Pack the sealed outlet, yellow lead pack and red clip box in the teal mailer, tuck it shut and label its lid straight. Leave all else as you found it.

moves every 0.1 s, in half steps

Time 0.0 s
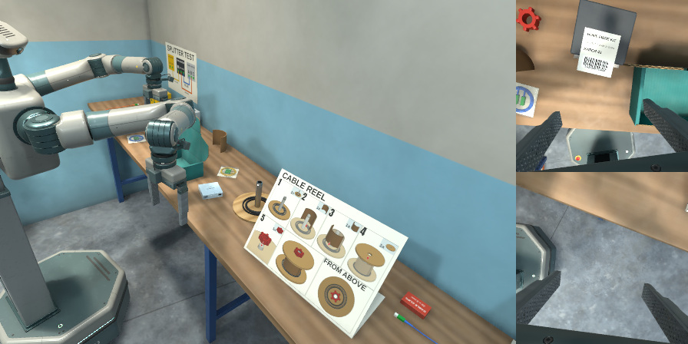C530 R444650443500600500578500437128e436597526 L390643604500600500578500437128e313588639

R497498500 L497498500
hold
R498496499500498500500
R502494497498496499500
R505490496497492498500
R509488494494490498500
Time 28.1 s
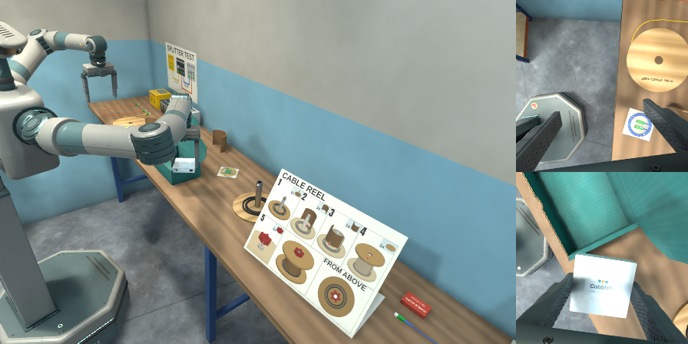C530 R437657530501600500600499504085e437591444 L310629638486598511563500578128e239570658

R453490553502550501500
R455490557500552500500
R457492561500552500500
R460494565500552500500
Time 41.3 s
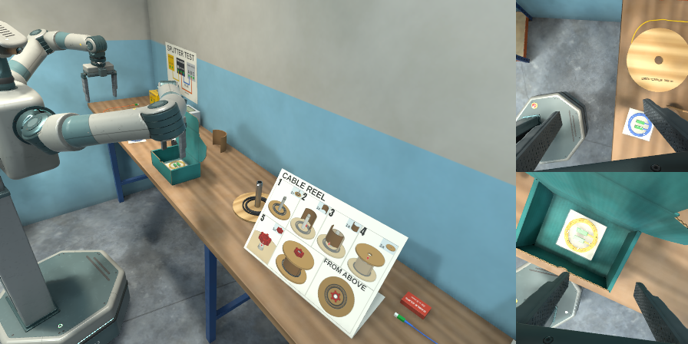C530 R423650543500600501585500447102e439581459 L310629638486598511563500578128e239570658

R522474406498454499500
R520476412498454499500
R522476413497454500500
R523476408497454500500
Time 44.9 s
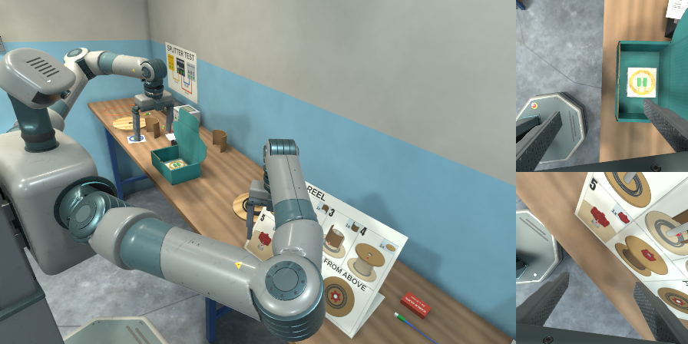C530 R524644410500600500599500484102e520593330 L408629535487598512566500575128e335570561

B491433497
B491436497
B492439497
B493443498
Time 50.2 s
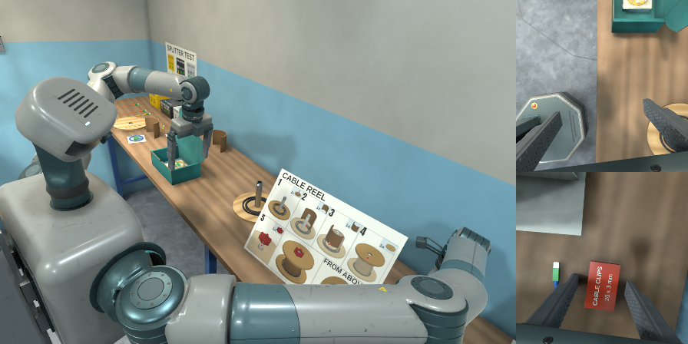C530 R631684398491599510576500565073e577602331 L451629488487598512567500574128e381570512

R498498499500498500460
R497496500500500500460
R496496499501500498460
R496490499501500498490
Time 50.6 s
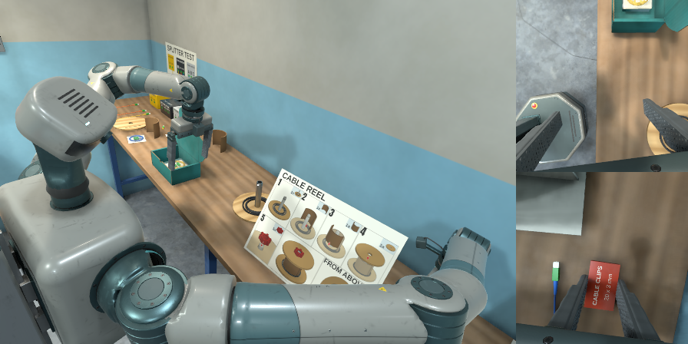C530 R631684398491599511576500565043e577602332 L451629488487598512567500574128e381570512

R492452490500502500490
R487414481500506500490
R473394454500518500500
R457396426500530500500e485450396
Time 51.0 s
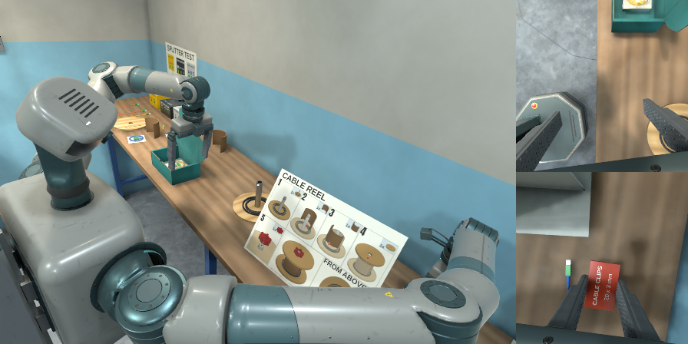C530 R629672394492599511579499561043e577598326 L451629489487598512567500574128e381570512

R446408403500540500500e476458371
R438418393499544502500
R428424393500548503500
R420430398500548503500
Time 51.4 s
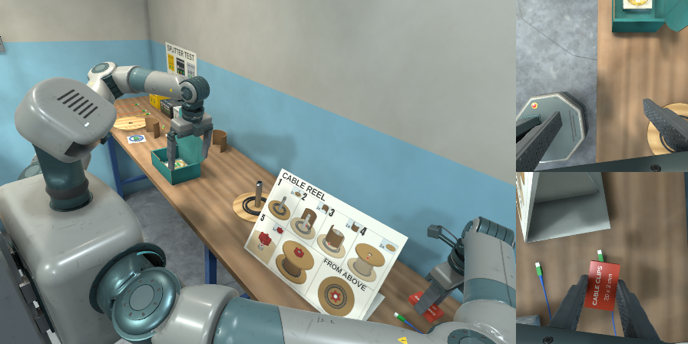C530 R620659378496599513592499540043e572592303 L451629488487598512567500574128e381570512

R410434412500550503500
R398442426499550502500
R386450447498550503500
R376458464498550503500
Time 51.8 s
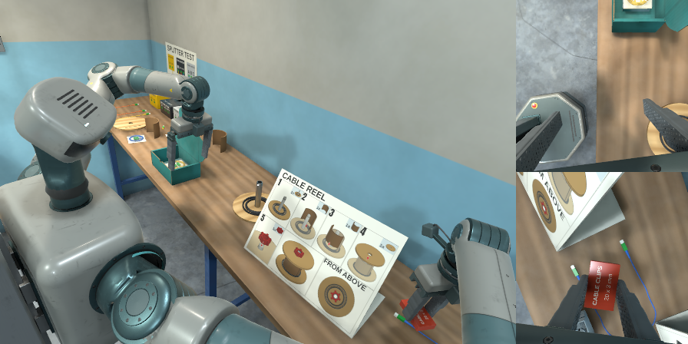C530 R605651366499599514599499514043e565595284 L451629488487598512567500574128e381570512

R365466483499550502500
R357474498500550503500e477510460
R352480509500548503500e484500474
R358484515500546503500
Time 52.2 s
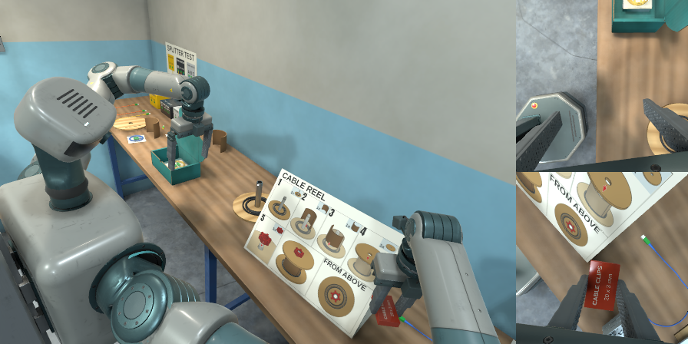C530 R583647365503599514599498487043e561598276 L451629488487598512567500574128e381570512

R394488511500532503500
hold
R473496503499508504500
hold
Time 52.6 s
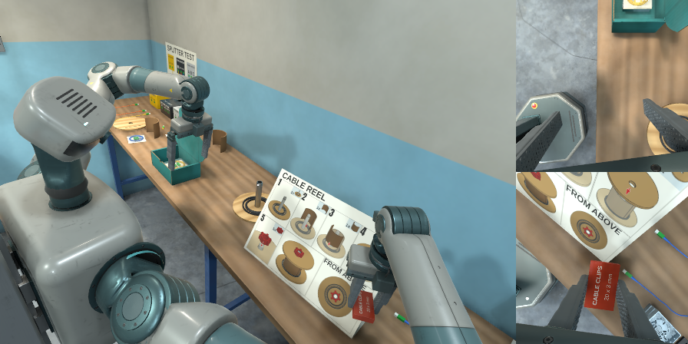C530 R573646366504599514597500476043e560597275 L451629488487598512567500574128e381570512

hold
hold
hold
B500504500
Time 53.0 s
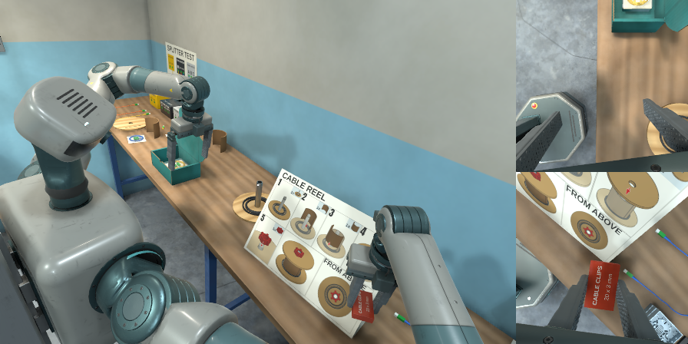C530 R573646367503599514597500475043e560597275 L451629488487598512567500574128e381570512

B499510499
B498518497
B498525497
B497533496
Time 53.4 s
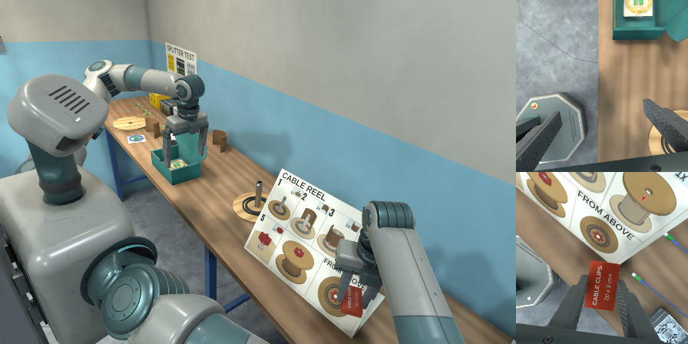C530 R566646371503599514597500475043e554597278 L445629493487598512568500573128e376570517

B496539495
B496545494
R497498498 B496551494
B495556494
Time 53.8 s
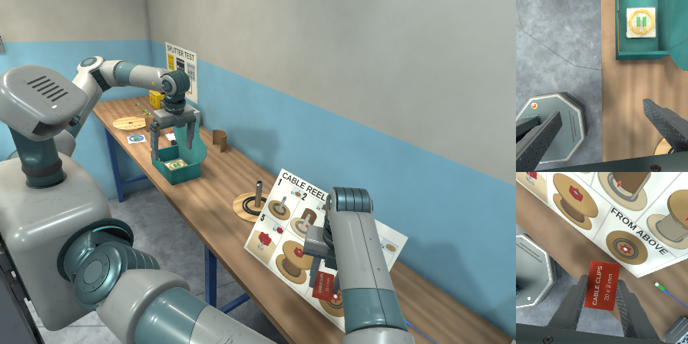C530 R550646380503599514596500473043e538597288 L431629505487598512569500572128e363570529

B495560493
B495564492
B495568491
B494570492
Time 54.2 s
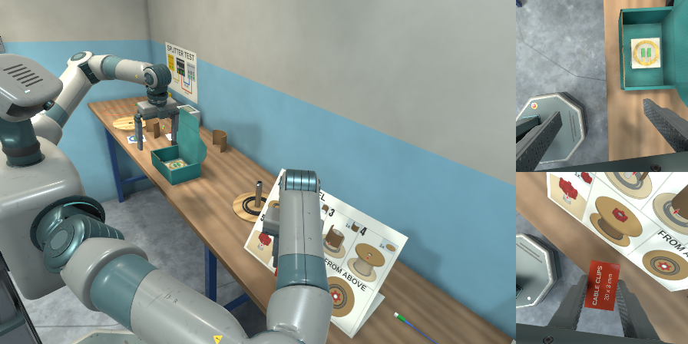C530 R528646394504599513596500471043e515597301 L412629522488598512571500571128e346570547

B494572492
B494573491
B494573491
B494572491
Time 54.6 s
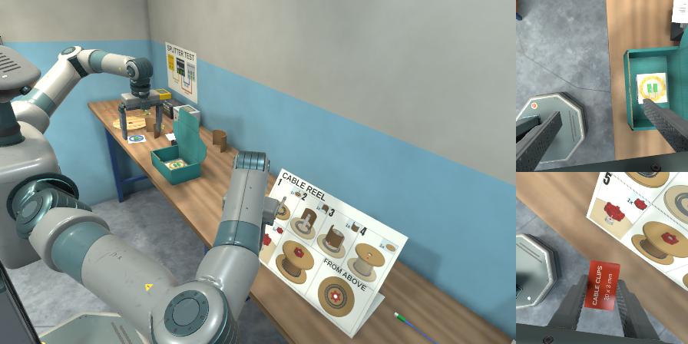C530 R504646411504599513595500468043e488597318 L392629541488598513573500569128e326570568

B494570491
B494568492
B494565493
B495562493
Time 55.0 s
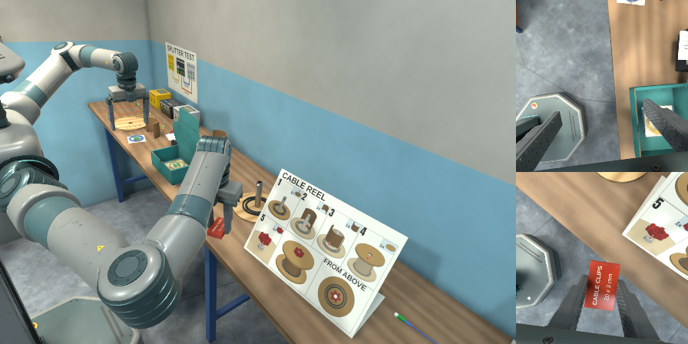C530 R482646426505599513594500466043e464597334 L373629560488598513574500567128e308570588

B495557493
B496552493
B496546494
B497541495
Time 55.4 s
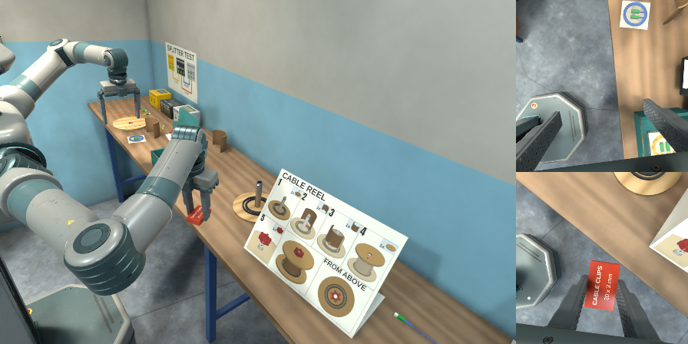C530 R466646438505599513593500464043e445597347 L359629574489599513576500566128e295570604

B497534496
B498527497
B498519498
B499512498
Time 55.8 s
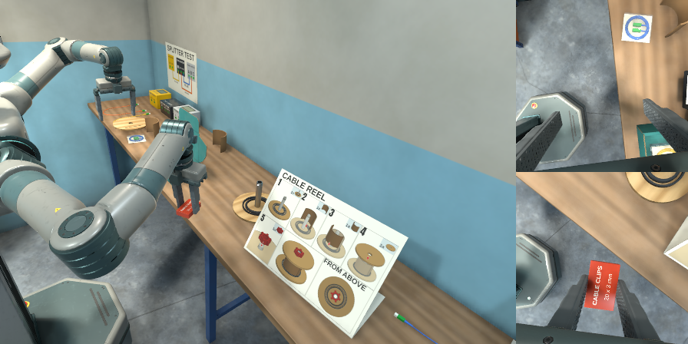C530 R459646445505599513593500463043e436597354 L353629581489599513576500565128e287570613

hold
hold
hold
hold
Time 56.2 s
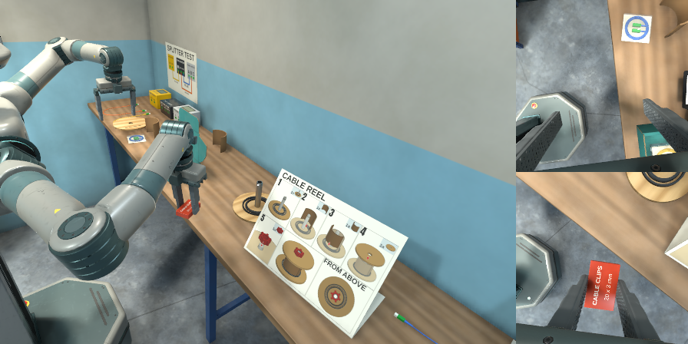C530 R459646444505599513593500463043e435597355 L353629581489598513576500565128e287570613

hold
hold
R482500543500506500500 L534500529500500500460
R470504584500510500500 L573500556499502502460e541490490
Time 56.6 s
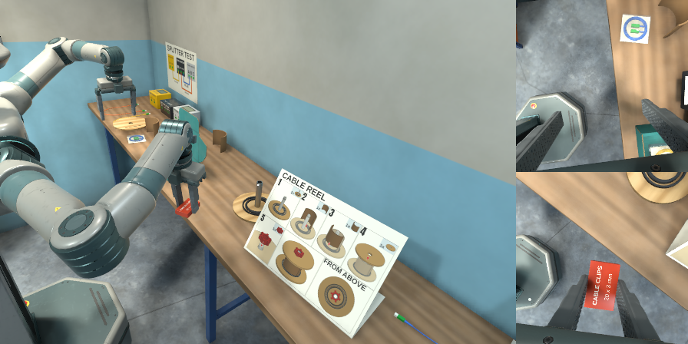C530 R457646447505599513592500462043e435597356 L355629582489598513576500565108e287570613

R459508621500514500500 L603500582499502502460e563488483
R455510637500516500500 L614502595499502502460e574492481
R451510639502516501500 L618500597499502502460e584504481
R448508640503516500500 L617500594500502500486e594512478
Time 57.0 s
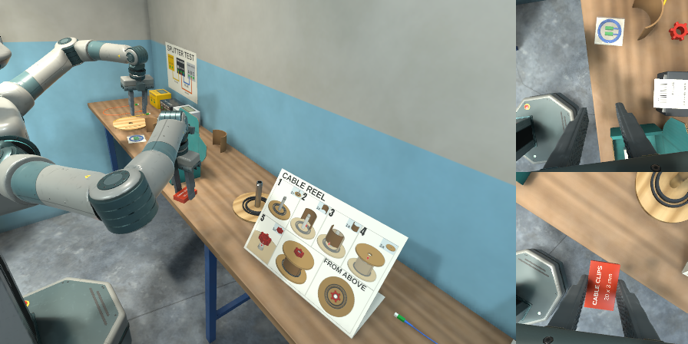C530 R451648468506599512589500454043e444586372 L373629597486598511577503564040e298569611

R448508637503516500500 L618500593500502500500e602516474
R450510638503518500500 L620500594500502500500e609520467
R451510639502518501500 L619500595500504500500e618520458
R450510641502518501500 L612500591
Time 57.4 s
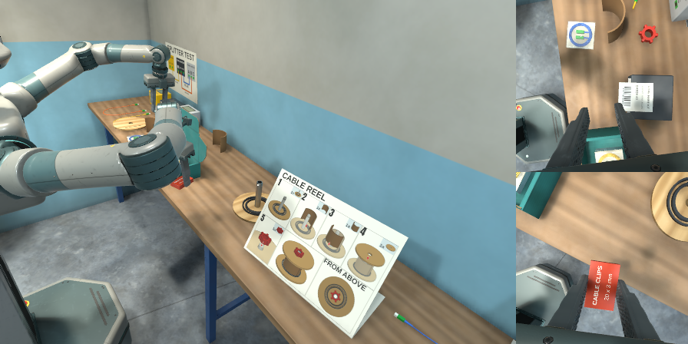C530 R443650489508599511584499446043e451577395 L393629612485598510577505563040e315571606

R450508641502516501500e517462661 L581500566
R448508640503516500500e508468662 L545498537
R450508638503516500500e501474659
R448508637503516500500e493482659
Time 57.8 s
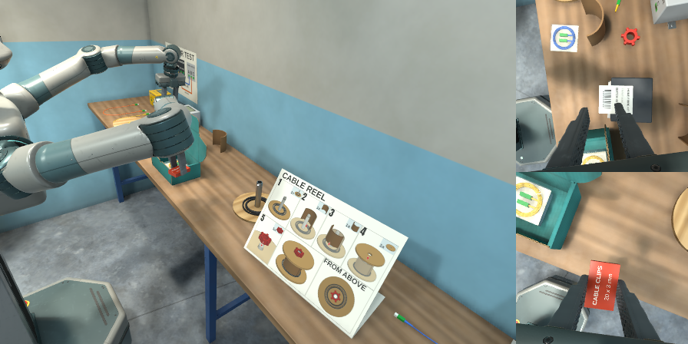C530 R436651511509599510579500438043e453571421 L401629618486598510578505563040e325573602

R450508638503516500500e485488658
R451510639501518498500e477494658 L497500500500500500500
R452510638501518498500e470498655 L498500499
R452510638503518500500e463504650 L498498499
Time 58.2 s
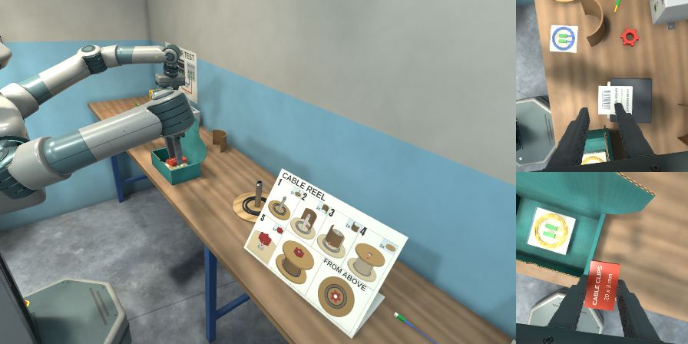C530 R428653533510599509572499431043e449569445 L401630619486598511578505562040e325573602

R452508638503516500500e457508645
R452510638503516500500e451514644
R452512638503516500500e443518641
R457522631503516500500
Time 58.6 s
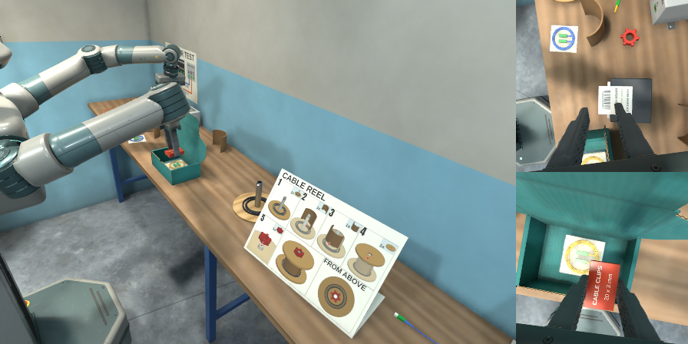C530 R421655555510599508566499425043e441569468 L401629619486598511578505562040e326573602

R472554603503512500500
R492588567
R503604534
R508598513e502560528
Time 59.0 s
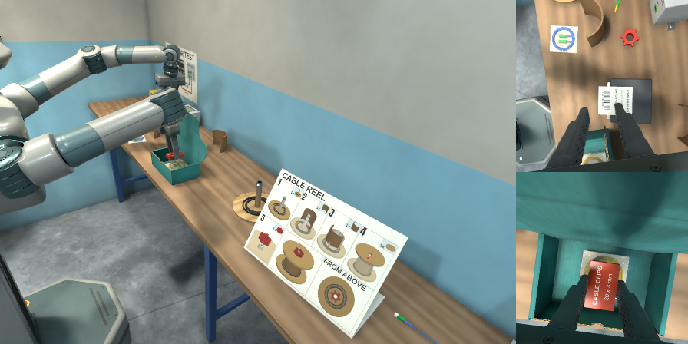C530 R418668567511599508563500422043e436578482 L400630619486598511578505562040e326573602

R506568502e503542517
hold
hold
hold
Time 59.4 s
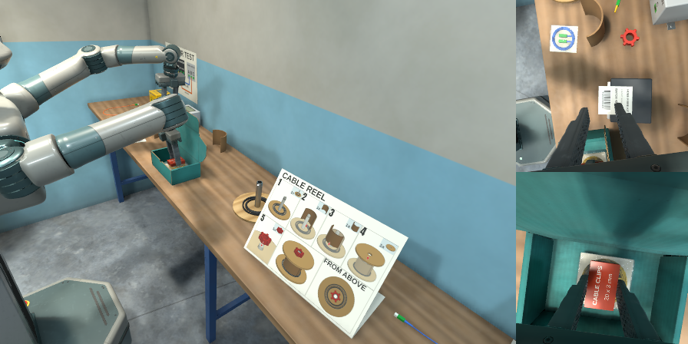C530 R419675567511599509563500422043e437582484 L400629619486598511578504562040e325573602

hold
hold
R500498497
L501498496
R501498496 L502496494
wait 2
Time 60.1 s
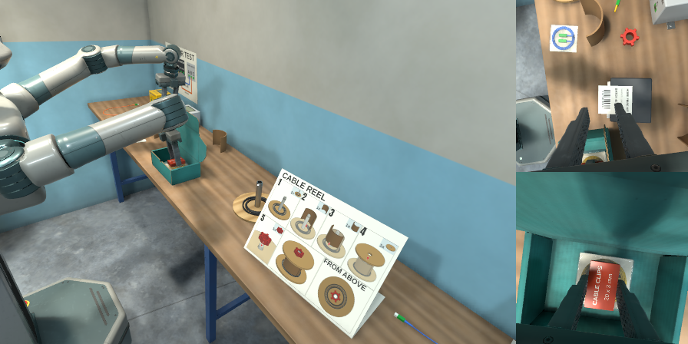C530 R419675567511599509563500422043e437582483 L401629619486598511578505562040e326573601

L501498496
hold
hold
R500498497500500500514
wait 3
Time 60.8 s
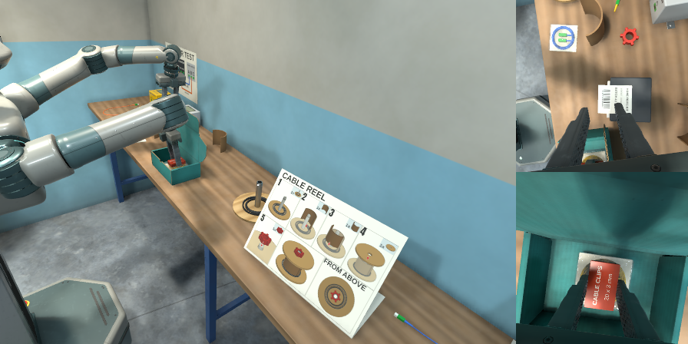C530 R419675567511599509563500422043e437582483 L401629618486598511578505562040e326573601

hold
hold
R498496499
R497464498 L513498478
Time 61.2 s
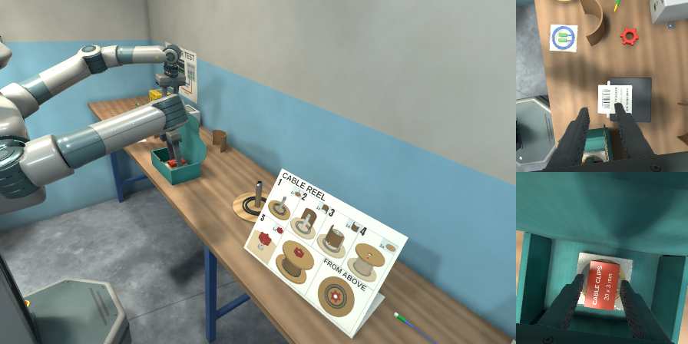C530 R419675567511599509563500422057e437582483 L401629618486598511578505562040e326573601

R496420495 L533498453
R496390488500496500500 L552498426
R496384478497490500500e496442475 L561496413503500500500
R505402469494478501500e501454471 L551496428
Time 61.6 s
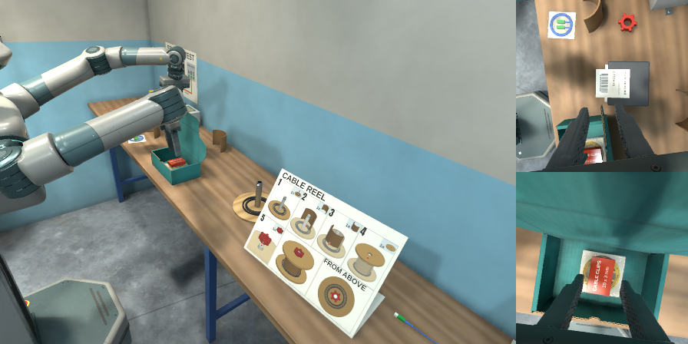C530 R419659565511599509565500424057e437575480 L409629608486598511578504562040e332573597

R515424464492466501500e506470470 L531498456
R524444463490458503500
R529452462489454502500
R532456461488452504500
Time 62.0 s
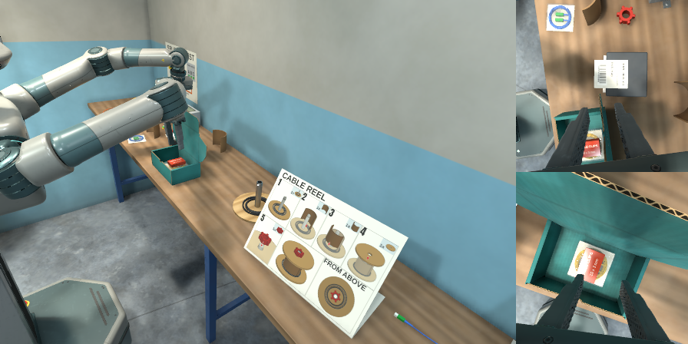C530 R423650560508600506580497441057e438571475 L412629605486598512578504563040e336572594

R533456460488450504500
R534456458488450504500
R534456458489450502500
R535458461489452502500e509494477
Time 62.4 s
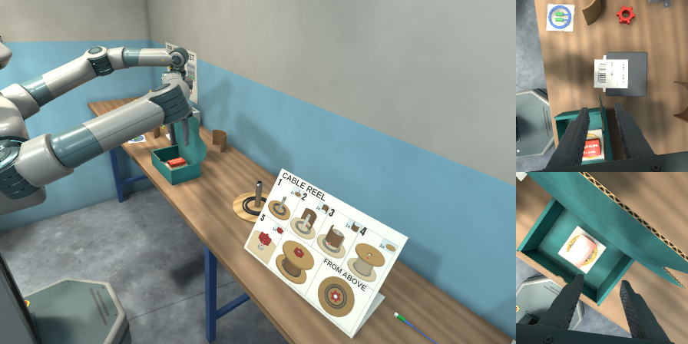C530 R429643553505600501594495465057e441570470 L412629605486598512578504563040e336572594

R534460463489452502500
R535462468489450502500
R535464471489450502500
R536466474489450502500
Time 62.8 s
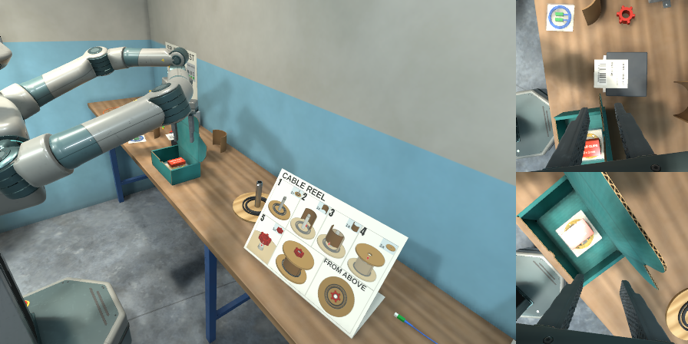C530 R434637549504600497600495492057e442569466 L412629605486598512578504562040e336572594

R537468479489452502500
R536470484489450502500
R538472488489450502500e493502517
R541476494489450502500e489502522
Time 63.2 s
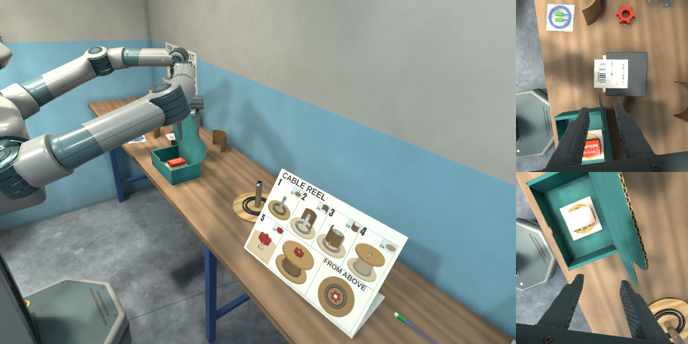C530 R441633546504600492598497520057e442570466 L412629605486598512578504563040e336572594

R544476499489452502500
R547480506489452502500
R548484512489450502500
R548488519489450502500
